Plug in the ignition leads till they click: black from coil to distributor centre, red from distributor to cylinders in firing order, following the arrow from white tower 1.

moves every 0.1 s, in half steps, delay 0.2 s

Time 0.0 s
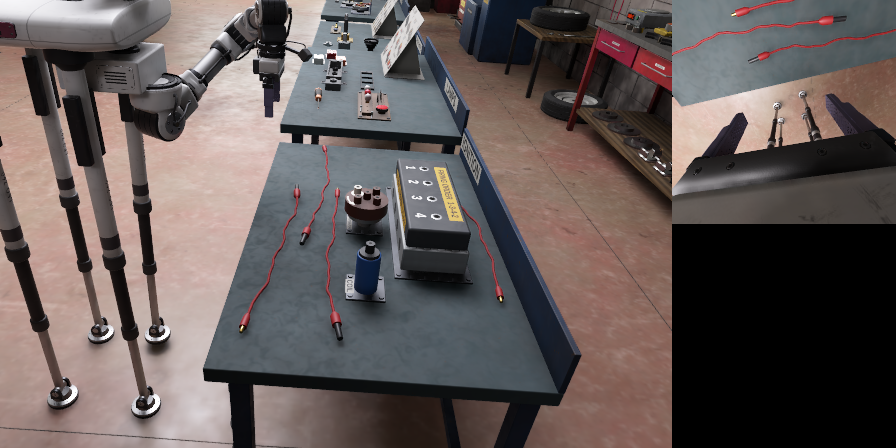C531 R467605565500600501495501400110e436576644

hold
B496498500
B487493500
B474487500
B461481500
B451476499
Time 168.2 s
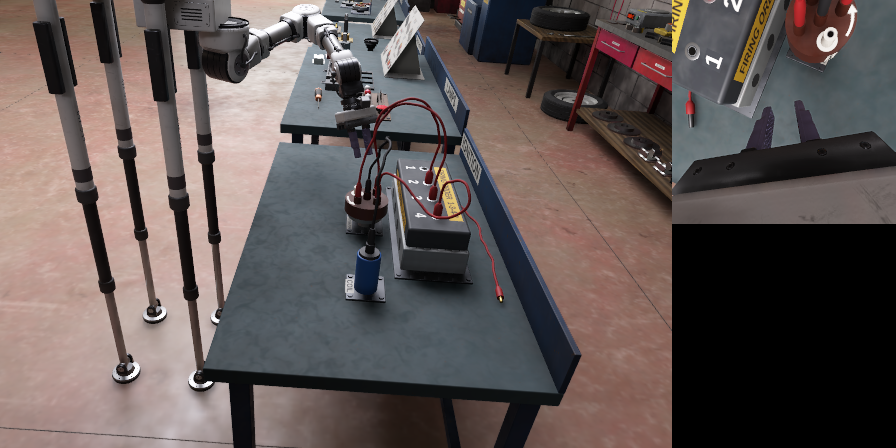C531 R529642582523592468416502446030e483572682

R560514560533516518500
R583514547531516516500
R601518535528514513500e566504440
R609522524524510510500e568510432
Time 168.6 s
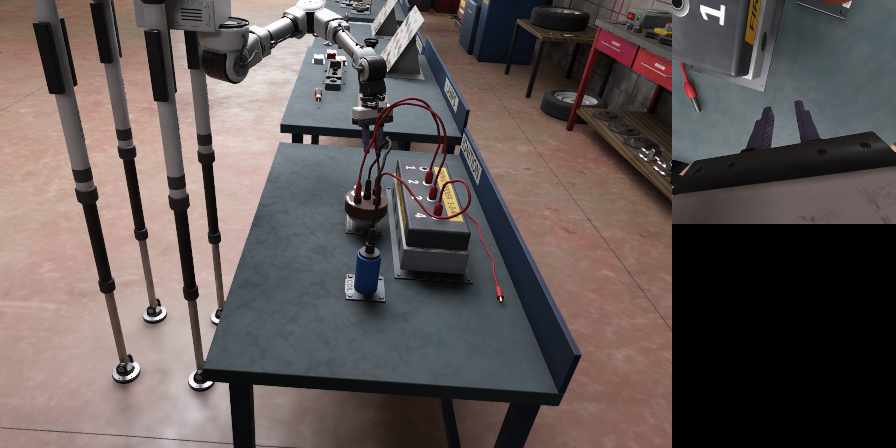C531 R539645596507599488410501457030e487567678

R611524519521508507500e567518426
R612526515519506507500e564526423
R615528511517504504500e561528416
R613530509516504504500e559534409
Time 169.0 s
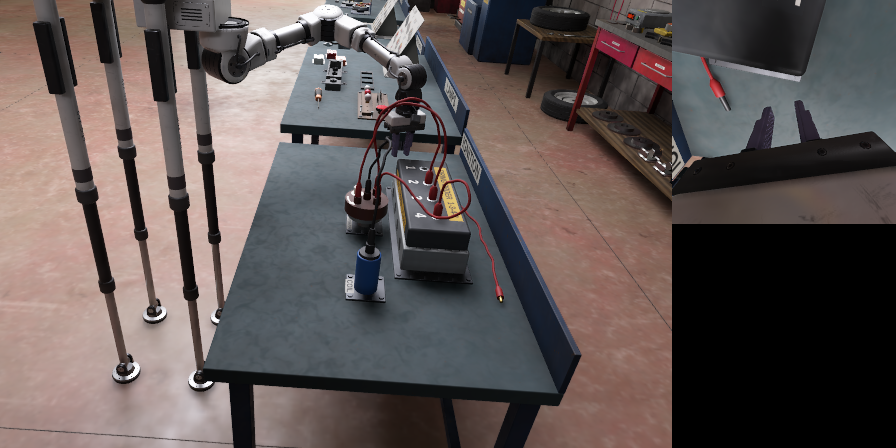C531 R561649601498600504407500464030e501570665

R609528508514504503500e554542406
R601526508512502503500e546542404
R579522505510502500500
R557516503508502500500
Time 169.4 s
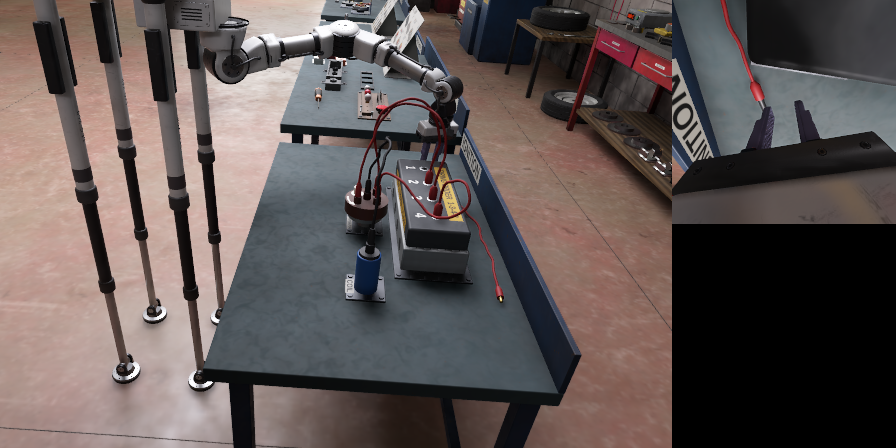C531 R584654603494599514406499467030e513577647

R531510501
R512504501
hold
hold
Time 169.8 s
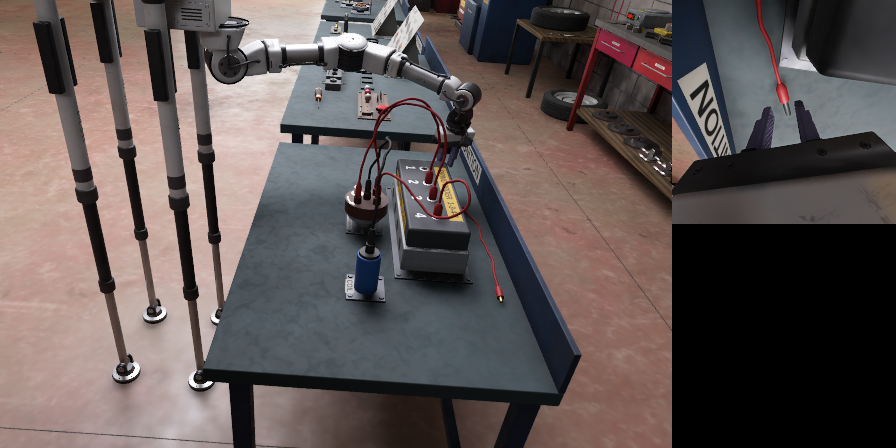C531 R594657604493598518405499468030e518583632

R499516506500498498500
R497534512
R496548517
R496550516
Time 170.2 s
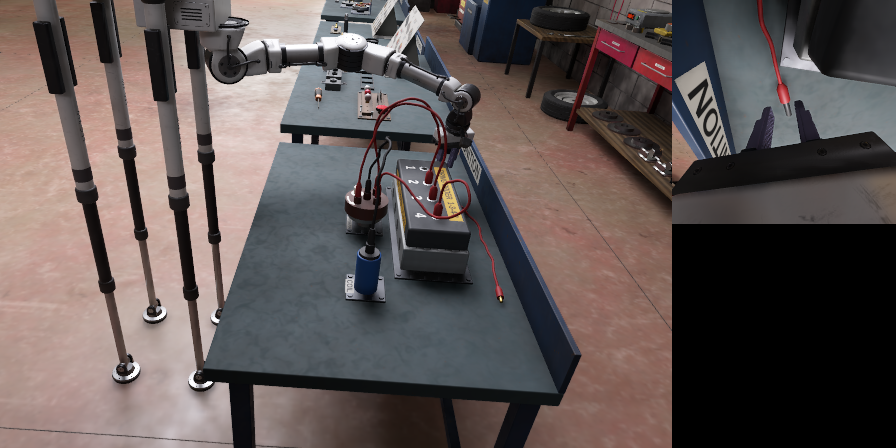C531 R594659605494598518406500467030e518584633

R497548512
R499542506e500516498
R499536504
R500530500
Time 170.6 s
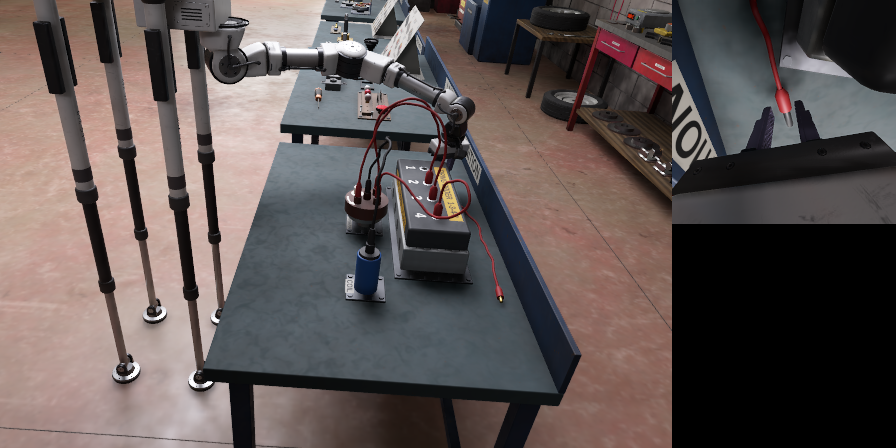C531 R593669607494598518406500467030e518589635

R500520500
hold
hold
R500500500500500500470
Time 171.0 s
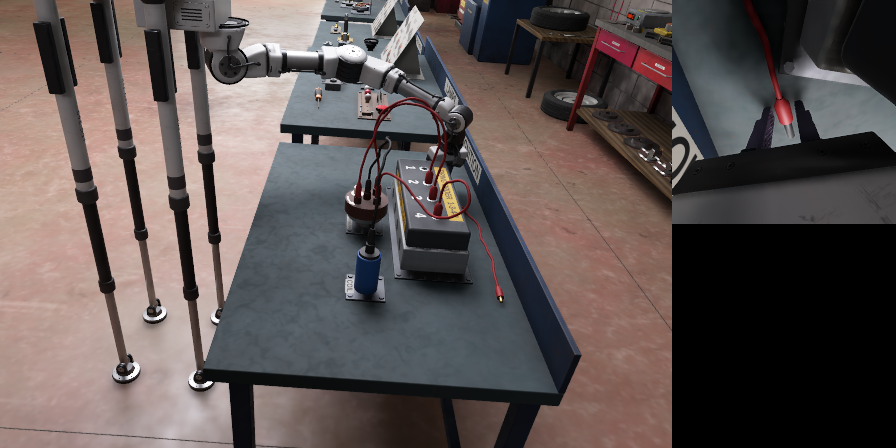C531 R593674608494598518406500467030e518592634

hold
hold
hold
hold
hold
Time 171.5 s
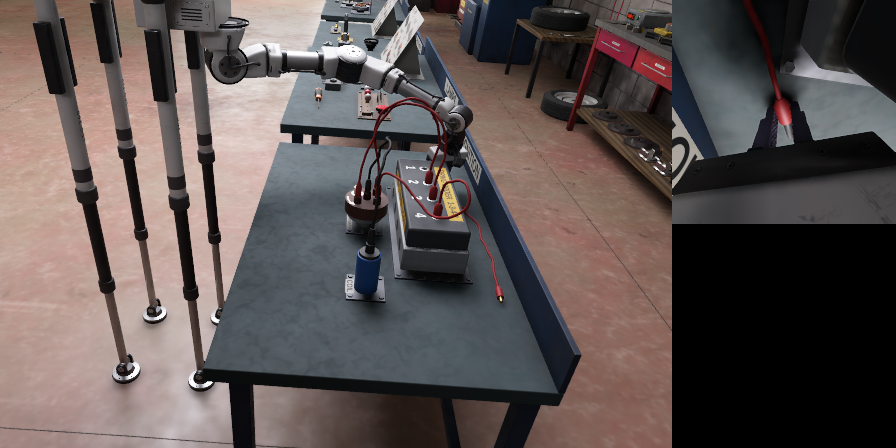C531 R593674608494598518406500467019e518592634

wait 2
R494496517
R487494536
R482494559500502500500
R479496569e479482561
R477498577500502500500
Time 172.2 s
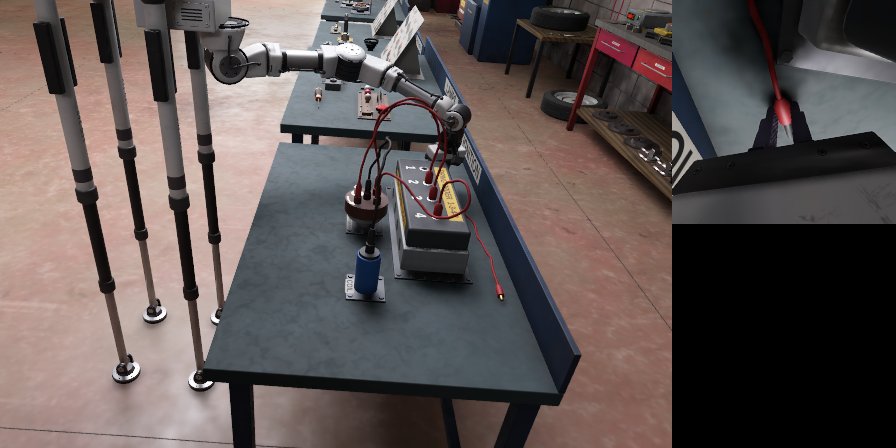C531 R592674611494598518406501467018e517591638

R475500578502502500500
R475502578502504500500
R476500572e471488553
R480502557e474486541
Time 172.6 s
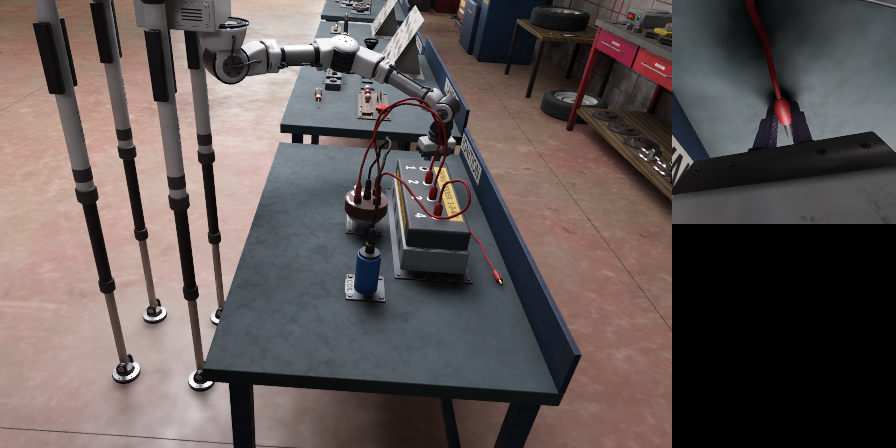C531 R587674626495598519405501468018e512588651

R486504542500502500512
R493506521
hold
hold
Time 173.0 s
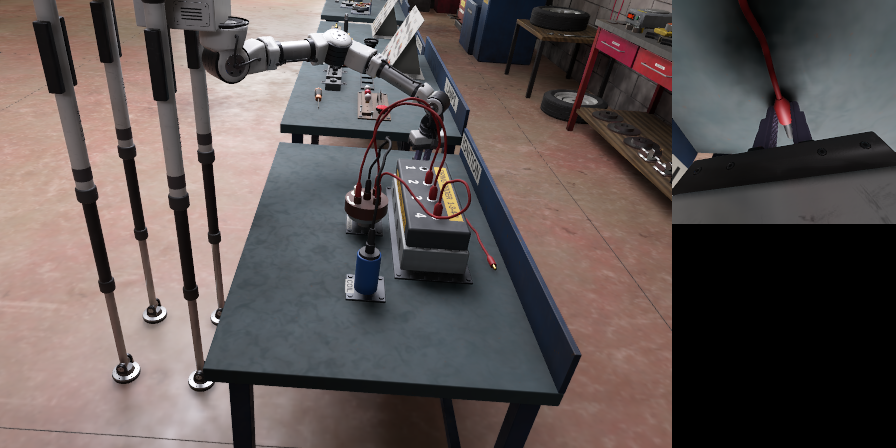C531 R582674639495598519405501470018e507586659

hold
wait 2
R500500500506500501500
R500498500514500503500
R500498500521500507500
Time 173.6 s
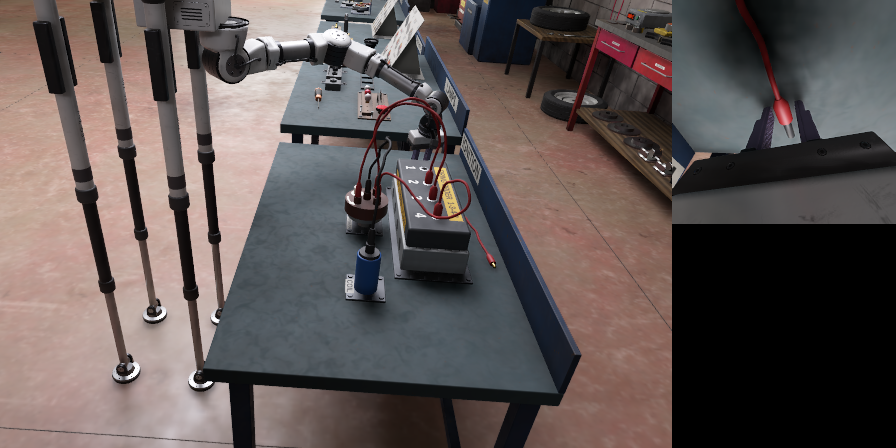C531 R582674639495598519404501471030e506587660

R500498500529498509500
R500498500533500510500
R500496500535500510500
R498498501535500510500
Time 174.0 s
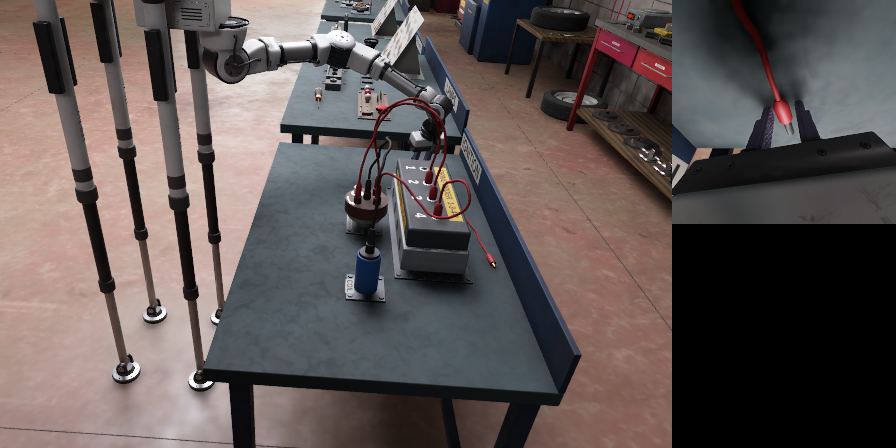C531 R582674640491594532405501470030e510586653

R500498502535500510500
R500500502533500510500
R500498500529500509500e519516439
R500498500523500506500
